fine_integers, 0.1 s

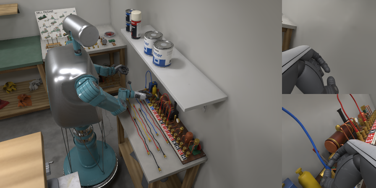R 555 34 60, 92 29 -25, 31 -95 5, 0, tips 18 36 106, 19 55 108, 7 45 63. L 468 286 117, 82 -39 -43, -43 -90 0, 5, tips 17 -33 106, 18 -61 107, 7 -43 74. Base. Camera -26 -1102 1131, 31 70 -65, 92 -38 3
55527,3404,5973,-23322,-4184,-18201,0,1752,3598,10623,1862,5546,10776,672,4484,6253,46766,28600,11667,24094,-5384,15279,465,1707,-3262,10631,1796,-6134,10745,658,-4321,7430,0,0,0

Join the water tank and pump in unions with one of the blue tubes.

55527,3405,5974,-23311,-4197,-18205,0,1852,3798,10523,1962,5346,10676,668,4485,6266,46742,28587,11647,24094,-5384,15279,909,1807,-2962,10631,1796,-6434,10745,655,-4359,7400,1,-16,0
